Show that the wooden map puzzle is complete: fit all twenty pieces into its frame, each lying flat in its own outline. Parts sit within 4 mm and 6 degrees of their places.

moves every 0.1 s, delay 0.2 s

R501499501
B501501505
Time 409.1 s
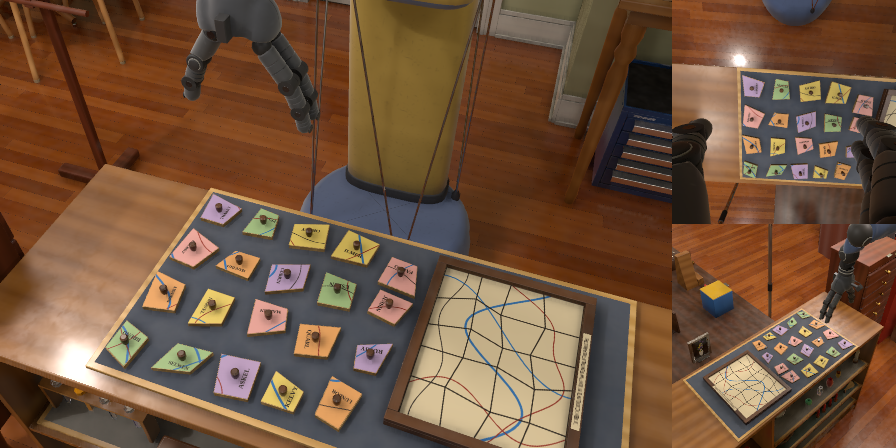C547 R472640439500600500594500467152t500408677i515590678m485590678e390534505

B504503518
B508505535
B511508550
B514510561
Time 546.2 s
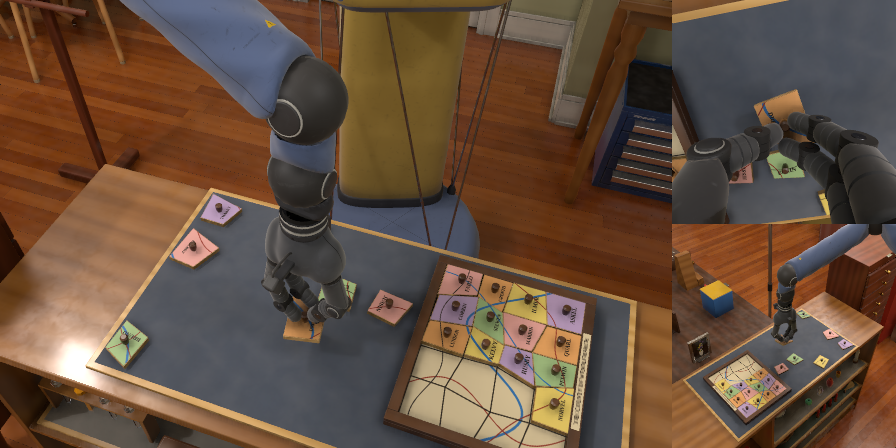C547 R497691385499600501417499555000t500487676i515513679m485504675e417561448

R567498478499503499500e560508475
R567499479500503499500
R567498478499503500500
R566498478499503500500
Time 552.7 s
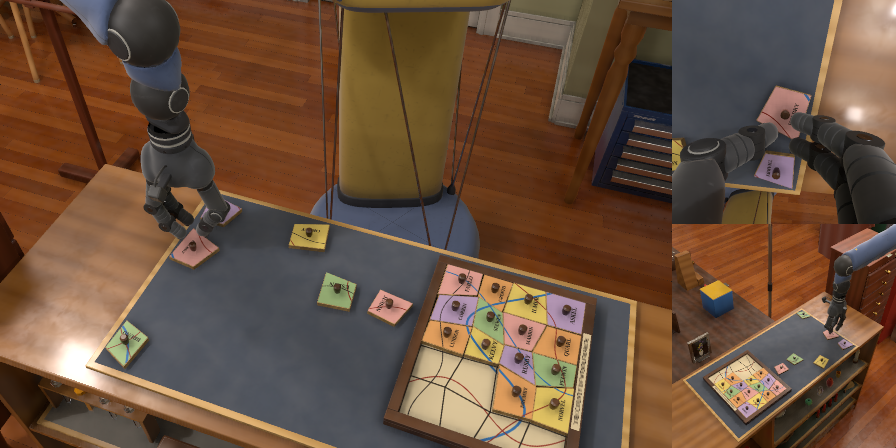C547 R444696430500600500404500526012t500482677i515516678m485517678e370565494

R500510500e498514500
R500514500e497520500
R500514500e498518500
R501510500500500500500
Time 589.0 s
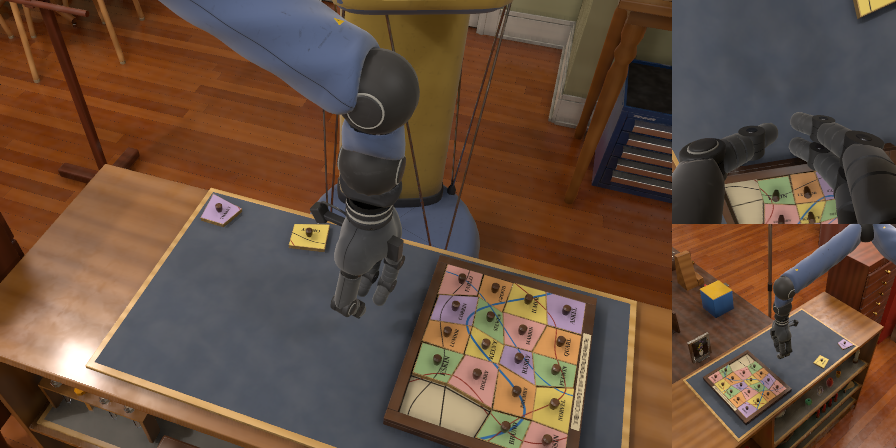C547 R512693394500600499557501582012t500482676i515516678m485517678e427566442

R453499548
R453499547
R453499546e451502540
R453499546501499500500e453501543
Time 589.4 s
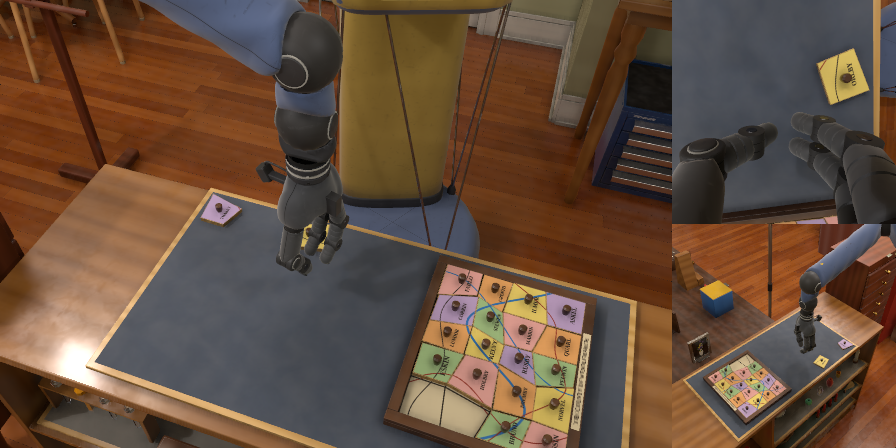C547 R492692413500600499556501583013t500481676i515517678m485517678e405566455

R453498547
R454498546
R455499545
R460501540
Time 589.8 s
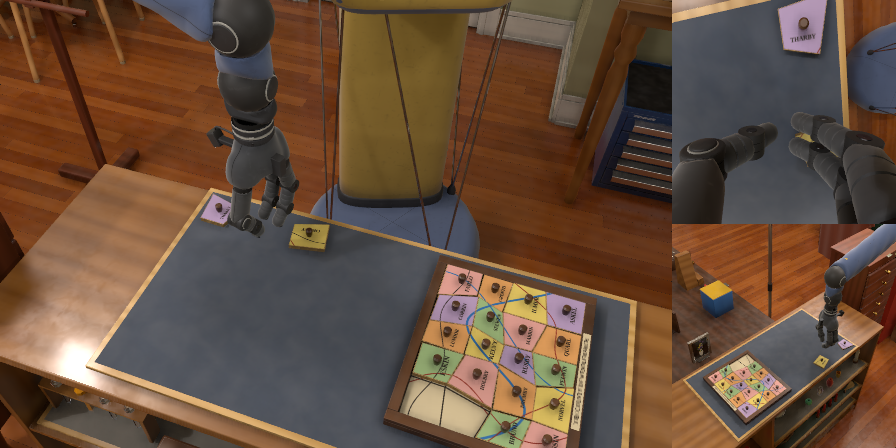C547 R472692433500600499556501583013t500481676i515517678m485517678e384566474

R468504533e473508540
R478506523501499501500
R488507513
R495505506
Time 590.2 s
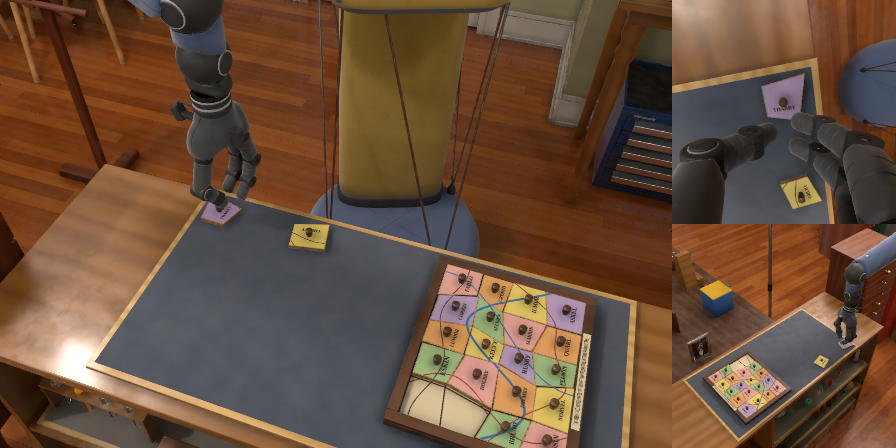C547 R456694448500600499555501583013t500481676i515517678m485517678e369570494

hold
hold
hold
R500502499
R499506497
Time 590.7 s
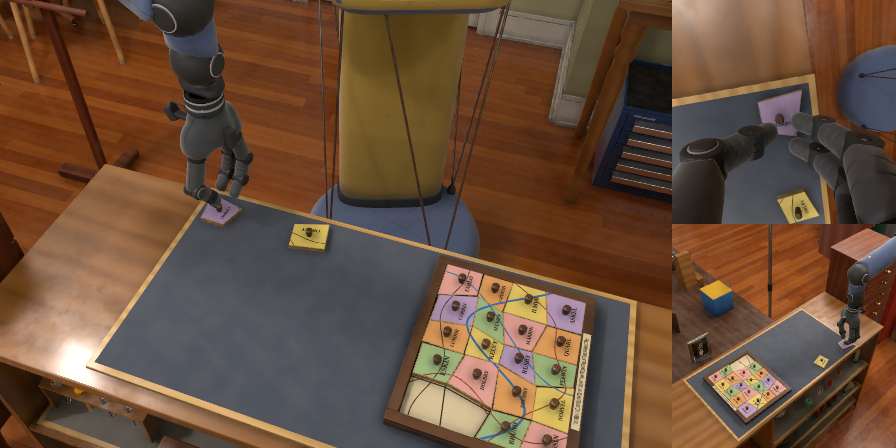C547 R453696450500600500555500584013t500481676i515517678m485517678e366572498

R499508497
R500508499
R501508501
R501509502
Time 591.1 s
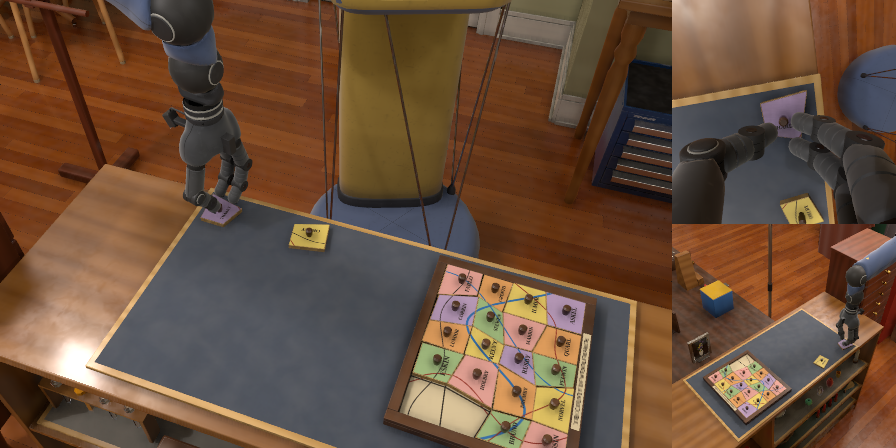C547 R453699449500600500555500584013t500481676i515517678m485517678e367573497

R501507501
R501505501t500504500i500496500m500496500
R501502501t500505500i500495500
Ri500495500m500495500
